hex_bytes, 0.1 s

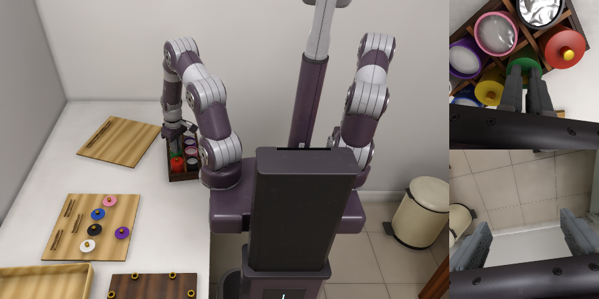R 457 959 1045, 0 100 0, -100 0 -1, 94. L -182 986 1103, 0 100 -1, -59 -1 -81, 12. Base. Camera 1072, 1 67 74, 100 -1 0

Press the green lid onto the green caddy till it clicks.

800800800800800800000800800800800800800BF6800800800
